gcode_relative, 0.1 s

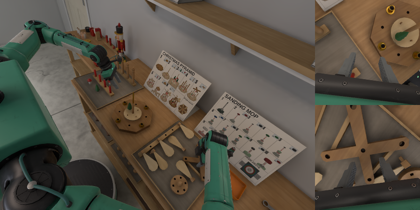R 609 -427 57, 1 0 -100, -70 -71 -1, 52. L 526 200 142, 31 -33 -89, -70 -71 2, 52. Base. Camera 181 -432 773, 52 42 -74, 74 -65 14

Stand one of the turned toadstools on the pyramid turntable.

T2 G91 G1 X2.5 Y22.9 Z-4.7 A0.5 B0.3 C6.1 S52.0
